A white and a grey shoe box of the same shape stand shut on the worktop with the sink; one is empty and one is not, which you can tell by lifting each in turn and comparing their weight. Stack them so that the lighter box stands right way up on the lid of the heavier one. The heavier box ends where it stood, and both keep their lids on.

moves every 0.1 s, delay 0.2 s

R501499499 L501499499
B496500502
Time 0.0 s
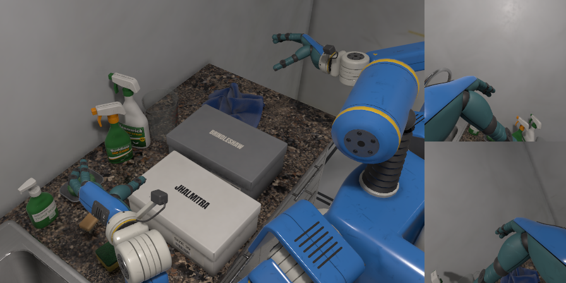C543 R549673524406532513507482598096t515488623i521606624m504606625e673667507 L453665401505531595597522487096t515512623i521394624m504394625e483738340

B485499506
L503498498 B471498512
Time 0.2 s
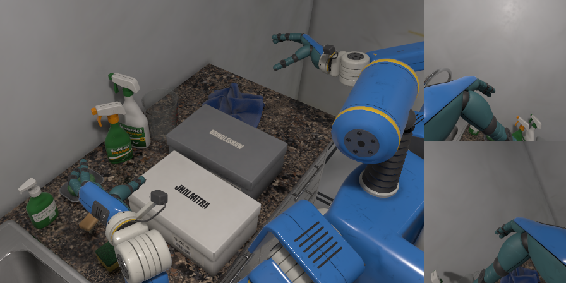C543 R548674524406532512507482598096t515488623i521606624m504606625e673667507 L453665401505531595597522487096t515512623i521394624m504394625e483738340

B458496517
R508495494 L508495494 B448495521
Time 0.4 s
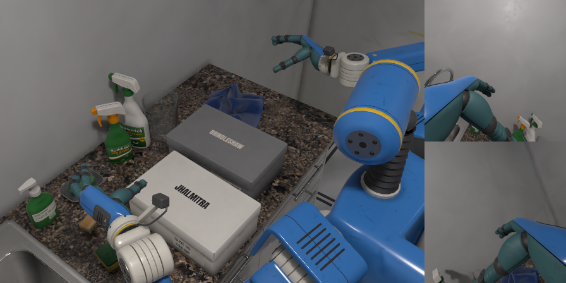C543 R549674522406533511506482598096t515488623i521606624m504606625e674667506 L455666398505532595597521488096t515512623i521394624m504394625e485738338

B442495524
B440495525
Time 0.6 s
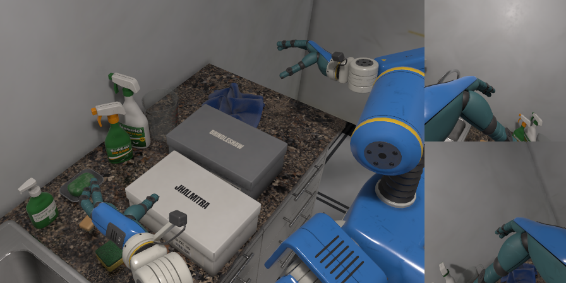C543 R553674513406532509503482598096t515488623i521606624m504606625e678667502 L463665387502531595597522491096t515512623i521394624m504394625e494738329

B441494525
B447495522
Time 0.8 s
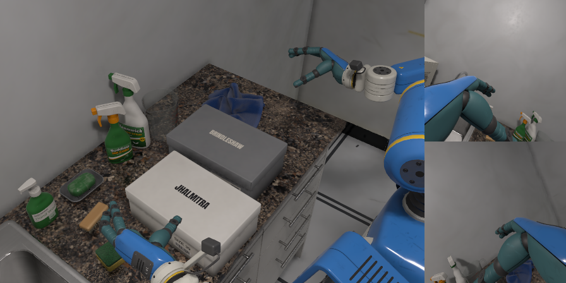C543 R560673502405532505499481598096t515488623i521606624m504606625e684667497 L475665372498531595597522495096t515512623i521394624m504394625e505738318

B456496518
B469498513
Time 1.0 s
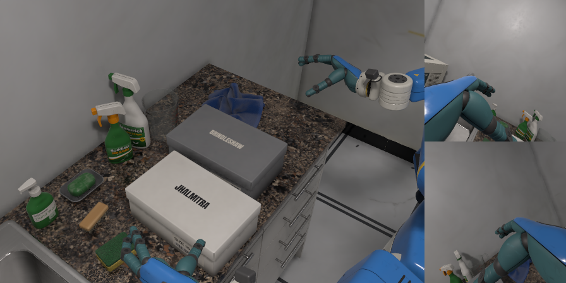C543 R566673492405532502496481598096t515488623i521606624m504606625e690667492 L486665360495531595598522498096t515512623i521394624m504394625e519738306

B483499508
hold
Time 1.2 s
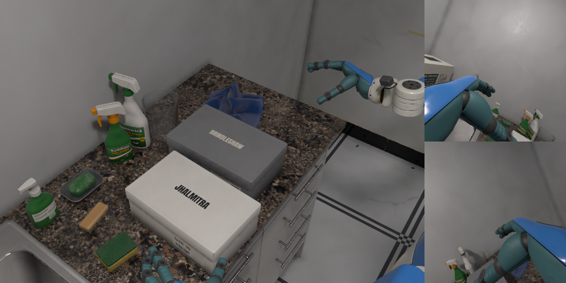C543 R571673486405532500493481598096t515488623i521606624m504606625e695667488 L494665351492531595597522501096t515512623i521394624m504394625e529738297

hold
hold
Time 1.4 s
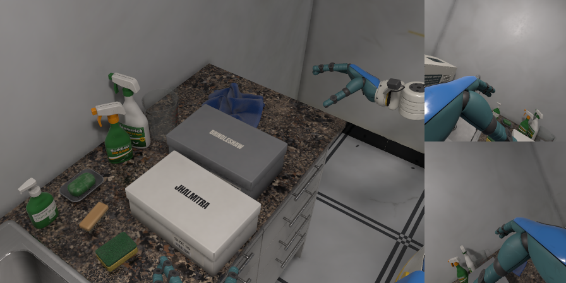C543 R573673484405532499492481598096t515488623i521606624m504606625e697667486 L497664348491531595597522502096t515512623i521394624m504394625e534738293

hold
hold
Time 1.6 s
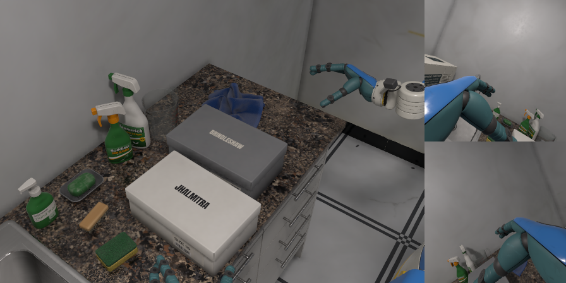C543 R571674485405532499492482598096t515488623i521606624m504606625e697667486 L495665349491531595598522502096t515512623i521394624m504394625e534738293

hold
hold
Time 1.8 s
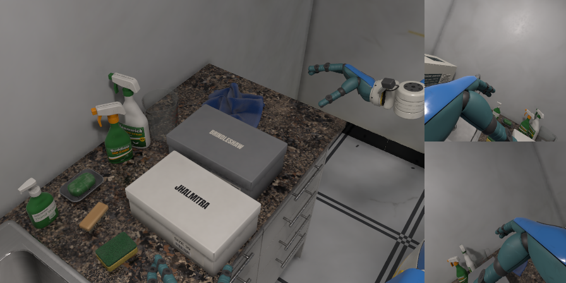C543 R571673485405532499492482598096t515488623i521606624m504606625e697667486 L495665349491531595598522502096t515512623i521394624m504394625e533738293

hold
hold
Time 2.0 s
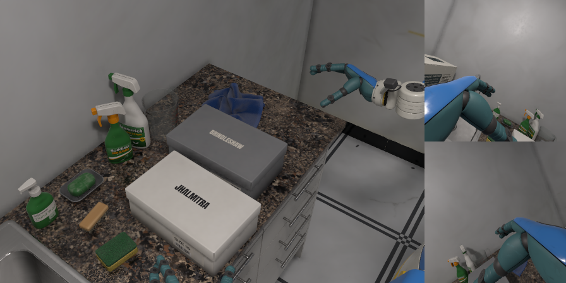C543 R572673484405532499492482598096t515488623i521606624m504606625e697667486 L496665349491531595598522502096t515512623i521394624m504394625e533738293

R501499501
R501499506499499501500
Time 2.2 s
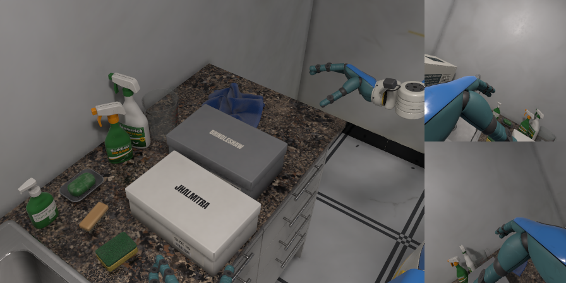C543 R571674485405532499492482598096t515488623i521606624m504606625e697667486 L495665349491531595598522502096t515512623i521394624m504394625e534738293

R500501513499497501500
R499503519499496501500
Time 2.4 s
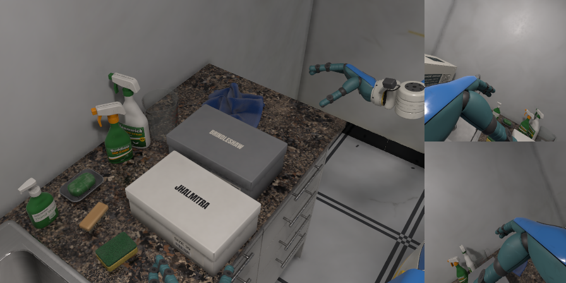C543 R571674485405532498492482598096t515488623i521606624m504606625e697667486 L495665349491531595598522502096t515512623i521394624m504394625e534738293

R498506524498495502500e507517503
R497509526497493503500e507522505
